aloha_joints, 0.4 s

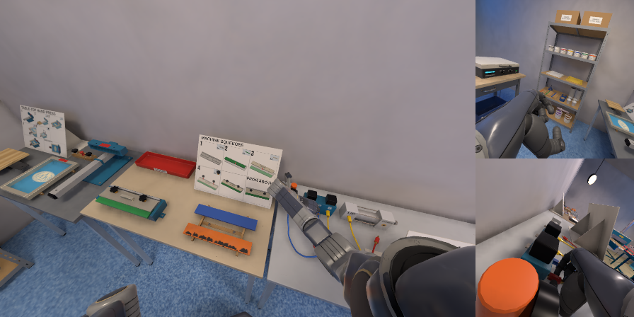R joints 36 36 -55 50 -15 -102 133, 444 -449 25, 0 -31 -95, -56 -79 26, 2, tips 19 34 106, 19 57 107, 7 45 63, -10 43 56, -22 42 50. L joints 15 30 85 126 23 -78 7, 237 604 341, 77 31 -56, 20 -95 -25, 15, tips 17 -26 106, 17 -68 107, 6 -44 74, -10 -40 66, -21 -39 59. Torso joints 729. Base. Camera 110 -16 752, 72 -19 -66, -25 -97 0
[0.259, 0.517, 1.482, 2.202, 0.406, -1.355, 0.118, 0.15, 0.017, -0.026, 0.106, 0.017, -0.068, 0.107, 0.006, -0.044, 0.074, -0.010, -0.040, 0.066, -0.021, -0.039, 0.059, 0.637, 0.626, -0.966, 0.868, -0.262, -1.783, 2.321, 0.02, 0.019, 0.034, 0.106, 0.019, 0.057, 0.107, 0.007, 0.045, 0.063, -0.010, 0.043, 0.056, -0.022, 0.042, 0.050, 0.729, 0.000, 0.000, 0.000]

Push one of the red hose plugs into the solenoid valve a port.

[0.252, 0.516, 1.484, 2.204, 0.403, -1.353, 0.120, 0.15, 0.017, -0.026, 0.106, 0.017, -0.067, 0.107, 0.006, -0.044, 0.073, -0.010, -0.040, 0.066, -0.022, -0.039, 0.059, 0.619, 0.641, -0.958, 0.833, -0.278, -1.743, 2.374, 0.00, 0.022, 0.056, 0.092, 0.023, 0.038, 0.093, 0.007, 0.045, 0.063, -0.011, 0.043, 0.055, -0.021, 0.042, 0.051, 0.729, 0.000, 0.000, 0.000]
